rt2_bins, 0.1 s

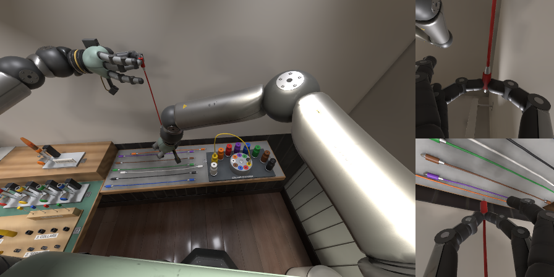R 555 233 991, 40 33 -86, -64 77 1, 1, tips 0 -11 146, 23 41 146, 0 7 147, -23 42 147. L 559 233 1373, 15 -99 0, 99 15 0, 4, tips 0 13 129, 23 -78 145, 0 -9 130, -23 -78 145. Base. Camera 135 10 1514, 69 6 -72, 8 -100 0

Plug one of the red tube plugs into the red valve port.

0 128 128 128 128 128 128 255 128 122 130 128 128 128 128 135 131 128 128 128 128 128 128 128 128 128 255 128 128 128 128 128 128 128 128 128 128 128 128 128 128 128
